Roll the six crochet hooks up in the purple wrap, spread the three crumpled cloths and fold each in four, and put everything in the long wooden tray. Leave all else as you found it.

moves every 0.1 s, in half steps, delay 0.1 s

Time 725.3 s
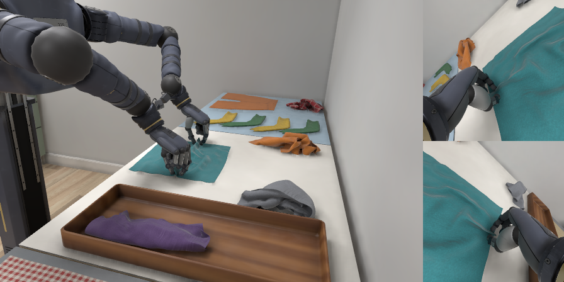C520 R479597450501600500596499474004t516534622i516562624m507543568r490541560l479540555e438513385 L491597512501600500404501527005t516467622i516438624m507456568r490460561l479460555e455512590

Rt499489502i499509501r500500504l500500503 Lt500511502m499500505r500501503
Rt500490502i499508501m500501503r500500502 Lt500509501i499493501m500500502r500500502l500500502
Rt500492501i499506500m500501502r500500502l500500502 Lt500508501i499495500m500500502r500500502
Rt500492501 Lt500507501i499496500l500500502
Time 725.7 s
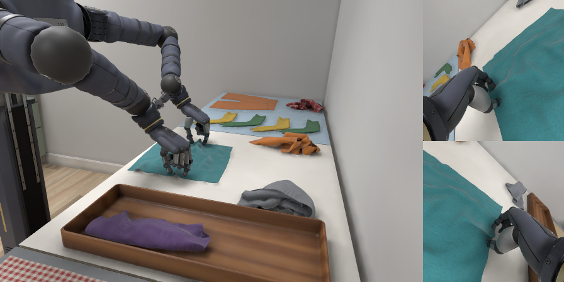C520 R479596450501600500596499474018t515525624i515572625m506544573r490541565l479540558e438513385 L491597512501600500404501527019t515476624i515429625m506457573r490460565l479460558e455512590

Rt500498501i500501500m500500501 Lt500502501i500499500
Rt501506499i501493499m500500499 Lt501494499i501507499m500500499r500499500
Rt501513498i502486498m500500497r500500497l501500498 Lt501487498i502514498m500500497r500500497l500500498
Rt502518496i502482496 Lt502482496i502518496
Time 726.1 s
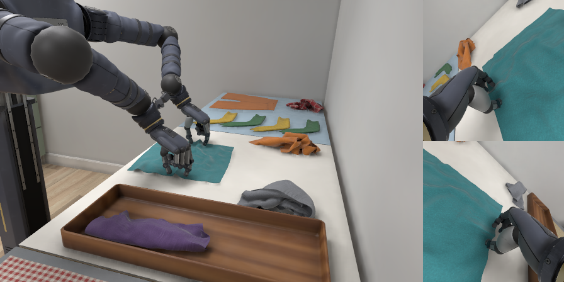C520 R479596450501600500596499474016t515526624i515570625m506544574r490541566l478540559e438513385 L491597512500600500404501527017t515476624i515430625m506457574r490460566l479460559e455512590

Rm500500497l501500497 Lt501485496m500500497r500500497l501500497
Rt501510498i501492498m500500497r500500497l501500498 Lt501490498i501508498m500500497r500500497l501499498
R500502500t500501500i500499500m500500497l501500498 Lt500498500i500501500m500500497r500500497l501499498
Rt499498501i499502501m500500497r500500497l500500498 Lt499502502i499498502m500500497r500500497l500500498
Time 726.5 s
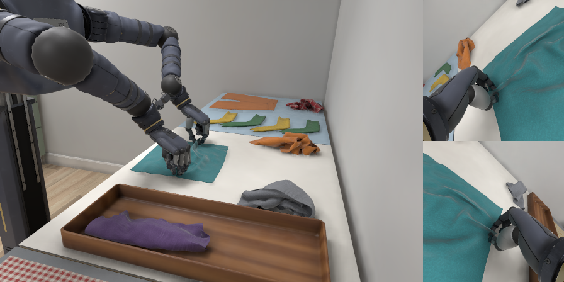C520 R479597450501600500596499474000t516541621i517557622m507544569r490540561l479540556e438514385 L491597512501600500404501527000t516460621i517444622m506457569r491460561l479460556e455512590

Rt499497501i499502501m500500497r500500497l500500498 Lt499503501i499498501m500500497r500500497l500500498
Rt499496502i499503502m500500497l500500498 Lt499504502i499497502m500500497l500500498
Rt500500501i500499501m500500497r500501498l500501498 Lt500503501m500500499
Lt500505502i499496502m500500502r500500502l500500502
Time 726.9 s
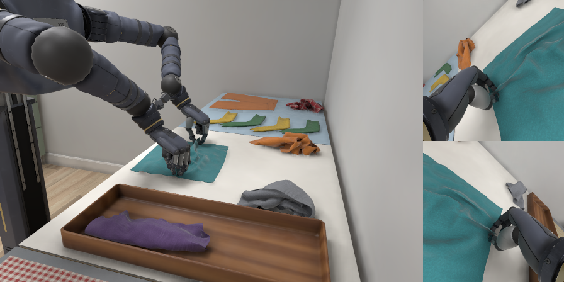C520 R479597450501600500596499474000t516539622i516558623m507544566r490540559l479540554e438514385 L491597512501600500404501527000t515462622i516443624m507457566r491460559l479460554e455512590

Rt500507498i501493498m500501498l500501499 Lt500502501m500500508r499500507l500501506
Ri501493498r499501499l500501499 Lt500497500i500502500m500500506r499499505l500501504
Rt501510497i502491497 Lt501490497i502509497m500499501r499499500l501500500
Rt501510497i502490497m500500499r500501498l500501499 Lt501486495i502513495m500500497r500500497
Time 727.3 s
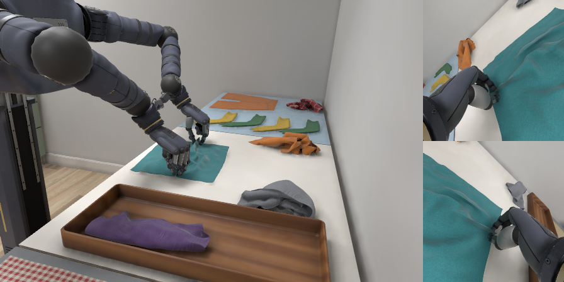C520 R479597450501600500596499474000t516541622i516556624m507545564r490542557l478541552e438514385 L491597512501600500404501527000t515461623i516444624m507457572r490460563l479460558e455512590

Ri502490496r500501499 Lt501488496i502511496r500500497
Rt501511496r500501499 Lm500500497r500500497l500500498
Ri501489496 Lm500500497l500500498
Lt501489496i502511496m500500497r500499497l500500498
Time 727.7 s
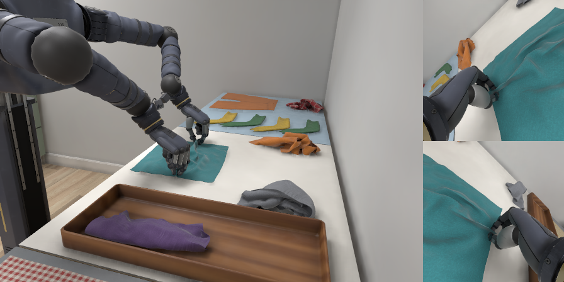C520 R479597450501600500596499474000t516541622i517556624m507545563r490542556l478542551e438514385 L491597512501600500404501527000t516460622i517445624m507456568r490460560l479460555e455512590

Lt501488496m500500497l500499498
Lm500500497r500499498l500499498
Li502512495r500499498l500499498
Lm500499498
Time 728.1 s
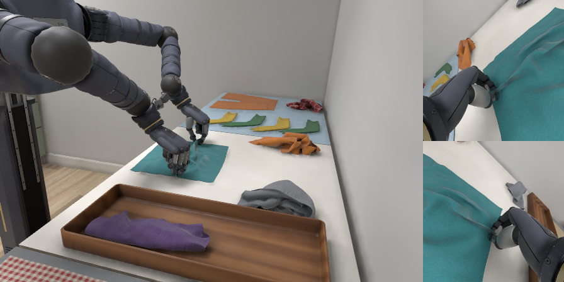C520 R479597450501600500596499474000t516541622i516556624m507545563r490543556l478542551e438514385 L491597512501600500404501527000t516459623i517445624m507456565r490459558l478459552e455512590

Lr500499499l500499499
R502494499 L500492500500498500500r500499499
R504474498500498500500e500476496 L502474499498496501500m500499499r500498499e498484505
R510458498500494500500 L504458498497496499500e496478506
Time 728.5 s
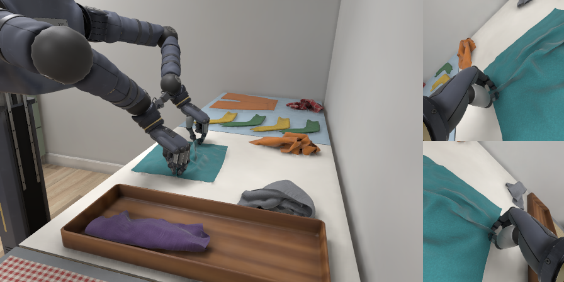C520 R479594450501600500597499474000t516541622i516556624m507545563r490543556l478542551e438512385 L491594512501600499403501525000t516459623i517445624m507455563r490458556l478458551e454511591

R514452496501492497500 L501452497497494499500
R517454495501490497500 L501452497497492499500
R524454494501488497500 L504454498497492499500
R528454494502488499500 L505456498497492497500
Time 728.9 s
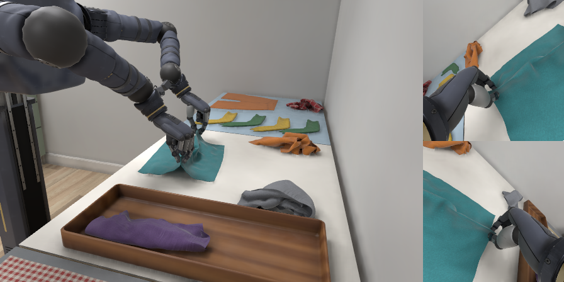C520 R484583449503600501598497483000t516541622i516556624m507545563r490543556l478542551e436504381 L492583512502600497402503519000t516459623i517445624m507455563r490457556l478458551e453507593

R530454493502486499500e493462488 L505456498497490497500e496494502
R533454494501484497500e493460488 L505454496497488499500e502486499
R538452492501482497500e490464487 L505450496497488497500e503480497
R548448490503480497500e490468487 L508448492497486497500
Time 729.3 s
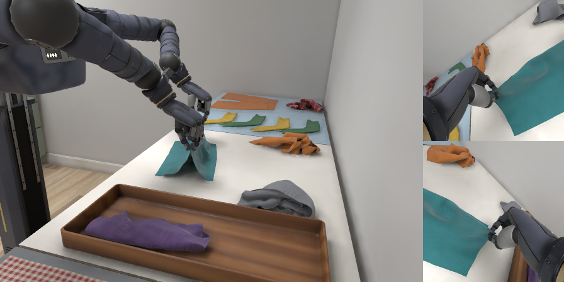C520 R491574447504600502600496493000t516541622i516556624m507545563r490543556l478542551e435496379 L493574511504600495401505512000t516459623i517445624m507455563r490457556l478458551e453504593

R555446491503476497500e488466488 L509448492497484497500
R564448492502474495500e490466493 L510448489497484497500
R567452494503472497500 L510452489497484497500
R568458496503472497500 L512458488496482495500
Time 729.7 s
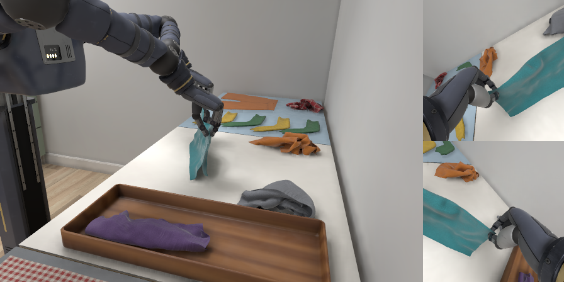C520 R506562446506600505599494515000t516541622i516556624m507545563r490543556l478542551e433489378 L496561508508599492400508497000t516459623i517445624m507455563r490457556l478458551e455501591

R566472495503472497500 L512472488498484496500
R569484498503474497500 L516484486498484496500
R573496503503474497500 L519496487498484496500
R575504506503476497500 L522504490499486498500
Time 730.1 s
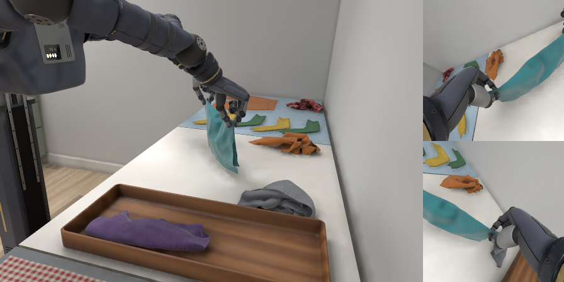C520 R520559446506599508594491532000t516541622i516556624m507545563r490543556l478542551e436491382 L499558506511599492401510487000t516459623i517445624m507455563r490457556l478458551e460500586

R574506509504476498500i502488496 L526508491497486499500
R564508511502478499500e525546548 L523510492499488498500
R547512508501484497500 L515510495499490498500
R525516502501490497500t500512496i502488495 L505514496
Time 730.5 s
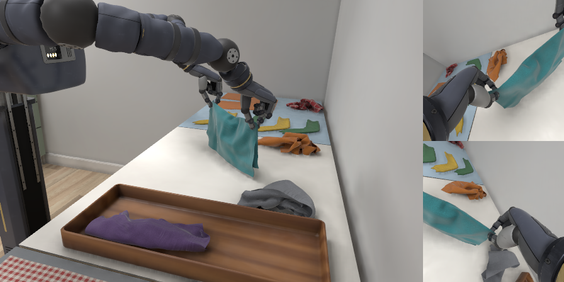C520 R533560448505599511588490546000t516541623i516556624m507545563r490543556l478542551e442501392 L504560505513599492403511477000t516459623i517445624m507455563r490457556l478458551e463501582

R500520496 L492520492
R482524488 L482526488
R471532484t500513495 L471530484
R466536482 L466534482e514516477
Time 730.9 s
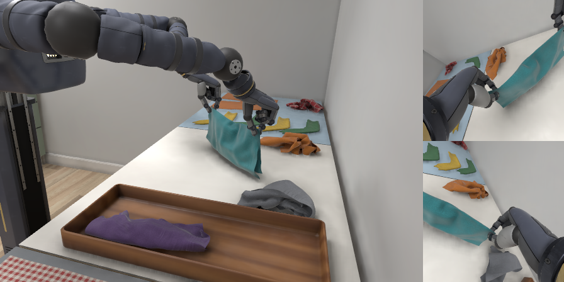C520 R531566446506599511587490547000t516541623i516556624m507545563r490543556l478542551e440504389 L500566502513599492403511477000t516459623i517445624m507455563r490457556l478458551e465504579

R466536482 L466536482e515516474
R465536480 L465538480e516518476
R463538479 L463538479
R463536479e480498469 L463536479
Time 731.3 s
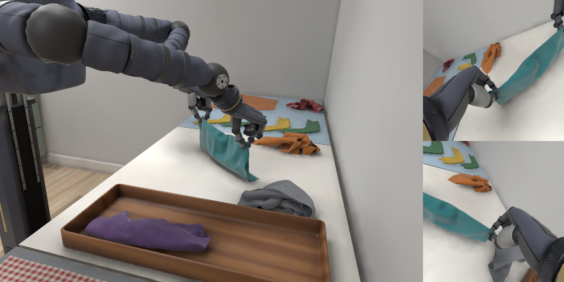C520 R523574442506599511587489547000t516541623i516557624m507545563r490543556l478542551e437505382 L493574498513599492403511477000t516459623i517445624m507455563r490457556l478458551e468508574

R463536479 L461536480
R463532479 L461534480
R460532478500500500500 L461532480
R462530477501500497500 L462530477500500496500
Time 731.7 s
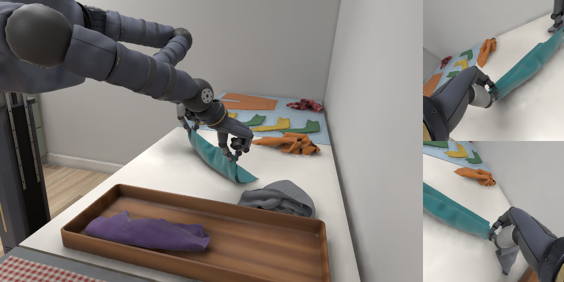C520 R514582437506599511587489547000t516541623i516557624m507545563r490543556l478542551e432506375 L483582493514599492403511477000t516459623i517445624m507455563r490457556l478458551e471515567

R460530478502500495500 L462528477501500493500
R461526480504500494500 L463526479501500493500
R463522481504500494500 L463524481501500493500e508532453
R466520482504500494500 L464522483502500495500
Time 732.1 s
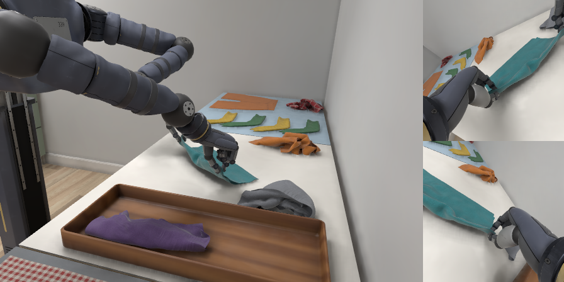C520 R507587433511599514587484547000t516541623i516557624m507545563r490543556l478542551e426510368 L476587489519598493404517477000t516459623i517445624m507455563r490457556l478458551e473522557

R467520484504500494500 L468518481502500495500
R469518485504500494500 L469516483502500495500
R471516484502500495500 L471516484501500493500
R474514485502500495500 L474514485501500493500
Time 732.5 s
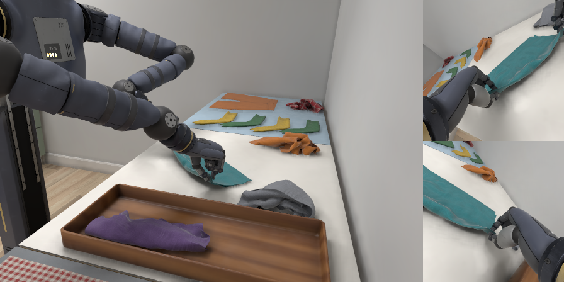C520 R499592429516597516586479546000t516541623i516557624m507545563r490543556l478542551e418517362 L469592485524597495405522477000t516459623i517445624m507455563r490457556l478458551e473529549

R475512487502500495500 L475514487502500495500e500520461
R480508489503500497500 L481508491502500495500e502510469
R491504495 Le500504485
hold
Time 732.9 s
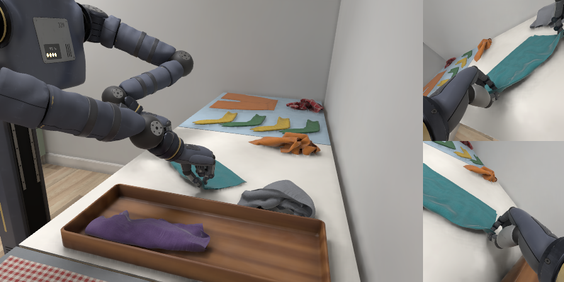C520 R496593427518597518585476546000t516541623i516557624m507545563r490543556l478542551e412520359 L466593483527596496406525477000t516459623i517445624m507455563r490457556l478458551e473532543

L501502502
hold
hold
hold
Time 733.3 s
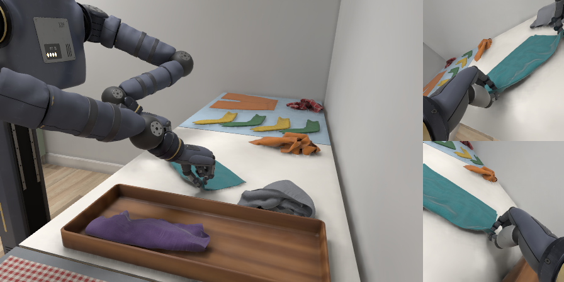C520 R496593427518597518585476546000t516541623i516557624m507545563r490543556l478542551e413520359 L466593483527596496406525477000t516459623i517445624m507455563r490457556l478458551e473532543

L498498501
R498498501
hold
hold
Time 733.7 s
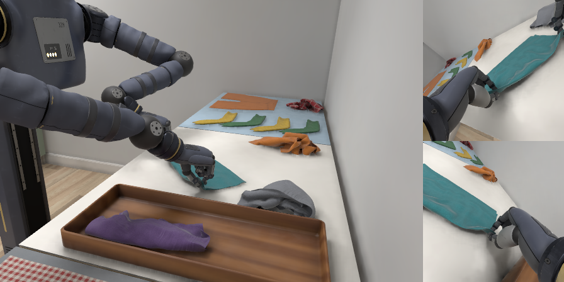C520 R496593428518597517585476546000t516541623i516557624m507545563r490543556l478542551e413520359 L466593483527596496406525477000t516459623i517445624m507455563r490457556l478458551e473532543

hold
R497504499t500510496i502488496m500500501 L497504499500504500500t501490496i501511496m500501501r499501501
R494508496t500502499i501496498m500498503r500500503l501498502 L493508499500508500500t500498499i500503499m500501504r500503503l501502502e504494498
R491506495t499492501i499505500m500500506r500498508l501497504 L493504499500508500500t499508501i498494501m499501508r500503505l501502506
R491500495t499489502i499506501m500499507r500499506l501497506 L493500499500508500500t500510501i499492501m499501509r500502509l501502507
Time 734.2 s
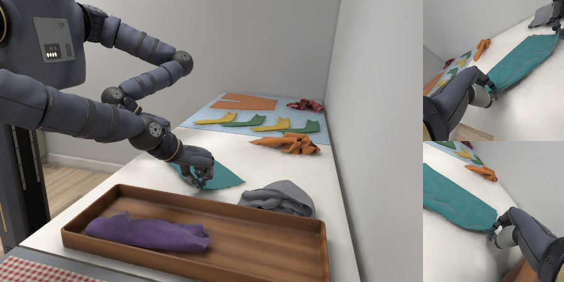C520 R495594427518597517585476546000t516540623i516557624m507543566r490542559l479540553e411521358 L465594483526596495405525481000t515460623i516444624m507456566r490459558l478460553e473532542

R491500495t499482502i499514502r500499503l500499506 L494500501500510500500t499517502i498485501
R492496497t499491501i499506501r500500502 L494496501500510500500t500507501i499494501m500501504l500501504
R494478496498508501500t500492500i500507500m499500502r500500502l500500502 L499478503499512503500t500508500i500492500m500500502l500500501
R494458496499516503500t500499500i500501500m499500502r500500502 L504458505500516504500t500503500i500498500r500500501l500500501
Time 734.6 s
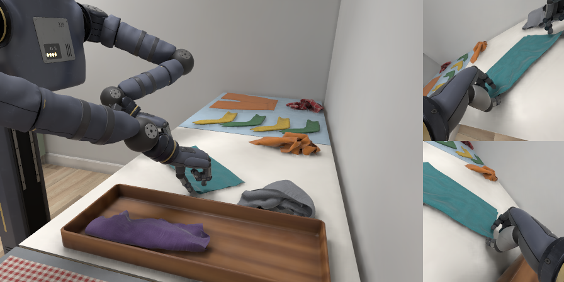C520 R494592426518597517587477544014t515526625i515567625m507543571r490541564l478539559e409521357 L464592483525597492404524489014t515473624i515432626m506457574r490460565l478461559e474529544

R493454499500520504500t500495500i500505500m500500502r500500502 L505454507500518504500t500505500i500495500e512446532
R494458501498522505500t500497500i500503500m500500502 L508458508500520504500
R495466502501526506500t500496500i500504500m500500502r500499501e497500497 L516466511499524507500t500504500
R493472505502530505500e501504502 L523472514497526508500t500503500i500497500
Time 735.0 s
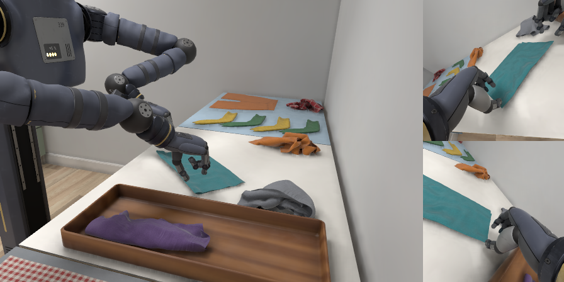C520 R492583426517598514594480529021t515522624i515572625m506543573r490541566l479539559e407522355 L466583485519597488402520504021t515478624i515428626m506456574r490460566l478461560e476517554

R491474510505532507500t500497500i499502500 L531476517497528508500
R489476514505532507500t500497500i499502500 L537476519497530508500t501503500i500497500e462448602
R488478516505530507500i500502500 L544478520495530509500e445464609
R487480519505530507500t500498500i500503500 L548480520495528509500t500502500i500498500e441470600
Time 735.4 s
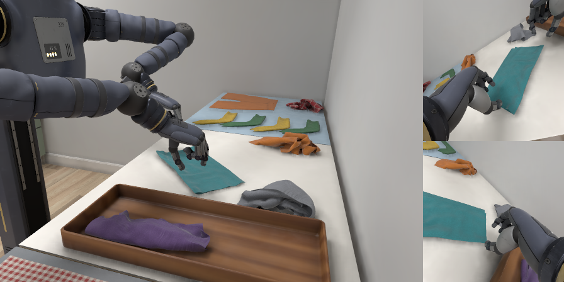C520 R490578428516598513598483507025t515519625i515574626m506543574r490540566l479539559e408524357 L472579488511598484404515523025t515481624i515425626m506456574r490460566l478461560e468505575

R487484519505532507500i500502500 L551482517496528506500
R487486519505532507500t500498500i500502500 L551486512496530506500t500502500i500498500
R487492519505532507500 L546492506495530509500
R487494521505532507500 L546492500495530509500e479488522
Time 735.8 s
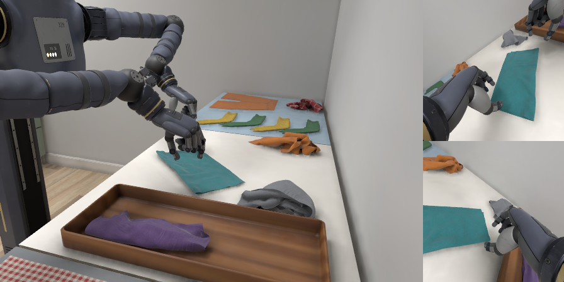C520 R487575432514598514598488483028t515517625i515577626m506543574r490540566l479539559e413527361 L483575491502598479410511543028t515483624i515423626m506456574r490460566l478461560e459499587

R487498521504532505500 L541496493497528508500
R488502523505532502500 L539500489501526506500
R486504523507532501500e524518531 L538502483500526504500e520482476
R487504525507532501500 L537504479500526504500e524484470
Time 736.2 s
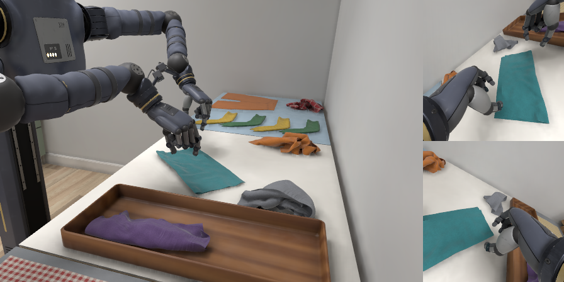C520 R484575437516598515589493456029t514517625i515577626m506543574r490540566l479539559e418531368 L492575489491597479422506563029t515484624i515423626m506456574r490460566l478461560e460495585

R486506528507532501500 L536506478501526506500e529480461
R487508530507532501500 L535506476501526506500e533478451
R488512532507532501500 L535510471502524505500e532488449
R488512532507532501500 L536510467502524504500e529514457
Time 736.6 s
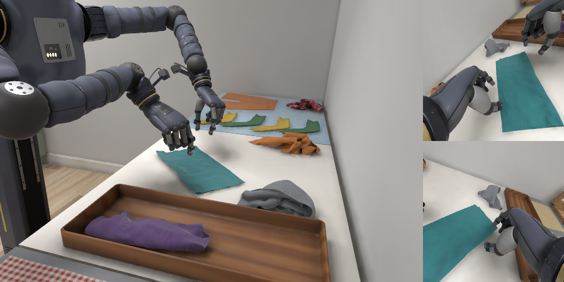C520 R481576444519597517576496435029t514517625i515577626m506543574r490540566l479539559e423537377 L500576483483597482435502576029t515484624i515423626m506456574r490460566l478461560e467491575

R486516532507532501500 L534516463500524504500e523546468
R487516534506530499500 L531516462500524504500
R493512523503518501500 L517512475500518504500
L506502489
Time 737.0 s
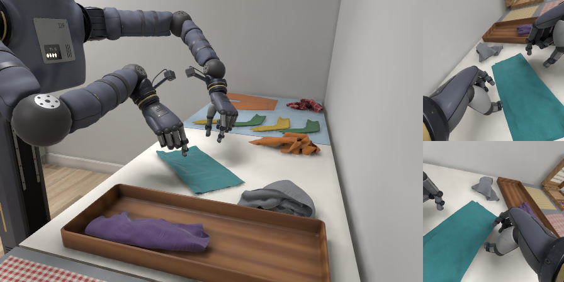C520 R479579450522596517561500421029t514516625i515577626m506543574r490540566l479539559e426543387 L506580476476596486449500586029t515484624i515423626m506456574r490460566l478461560e472501568

R498500501
R498500501500500500500
hold
R500500500
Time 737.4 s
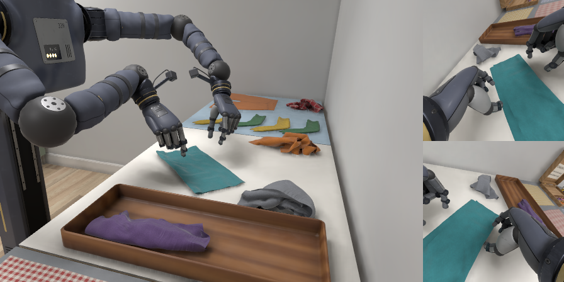C520 R479580450522596517561500421029t514516625i515577626m506543574r490540566l479539559e426543387 L506579476476596486449500586029t515484624i515423626m506456574r490460566l478461560e472501568

hold
L501500502
hold
hold
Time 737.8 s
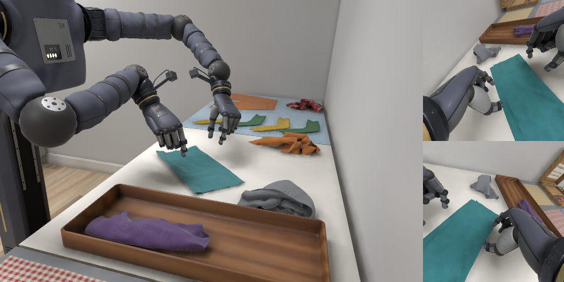C520 R479580450522596517561500421029t514516625i515577626m506543574r490540566l479539559e426543387 L506579476476596486449500586029t515484624i515423626m506456574r490460566l478461560e472501568

hold
R504520509500504500500t501499500i500501500 L501522488
R507540516498506501500t501498500i500502500 L502542479501502497500t500501500
R508546518497508503500 L503548477503502497500
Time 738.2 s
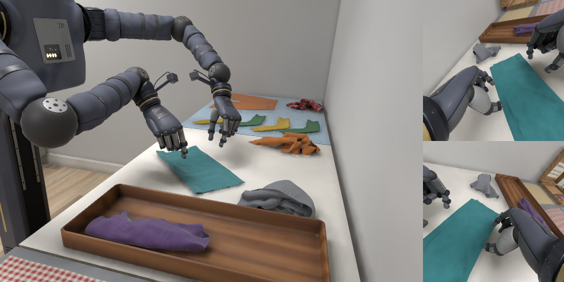C520 R480585452522596515559500419030t515515625i515578626m506543574r490540566l479539559e426546390 L507585474477596486450500586030t515484624i515423626m506456574r490460566l478461560e473504565

R507540516499508503500t500497500i500502500e504512529 L506542480i500499500
R503534512498508501500t500498500e503508523 L502534484501502497500
R501528508496506502500 L500528489500502496500
R502524504498504501500i500501500 L500524496
